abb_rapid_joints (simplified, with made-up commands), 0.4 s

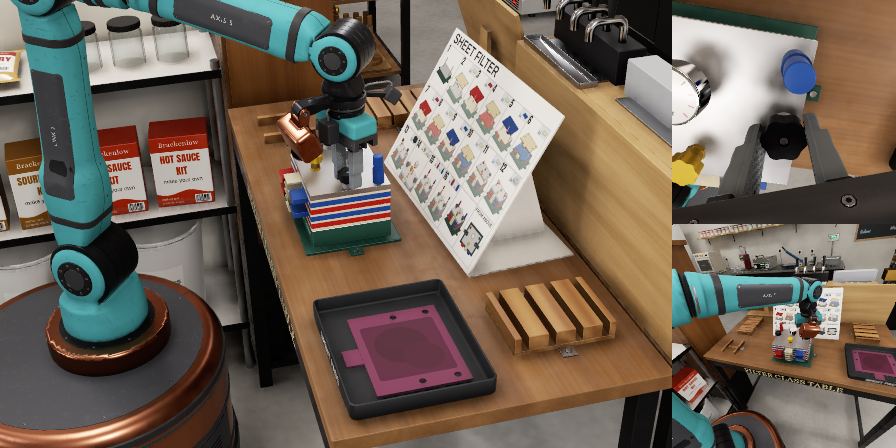R joints 45 -2 106 0 77 123, 463 -400 129, 0 0 -100, 21 -98 0, 33. Camera -73 -1692 897, 31 79 -52, 92 -39 -4
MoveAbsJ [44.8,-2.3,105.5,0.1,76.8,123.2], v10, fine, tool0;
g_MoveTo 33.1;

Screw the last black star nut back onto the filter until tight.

MoveAbsJ [44.9,-2.3,105.4,0.3,76.9,132.9], v10, fine, tool0;
g_MoveTo 23.1;
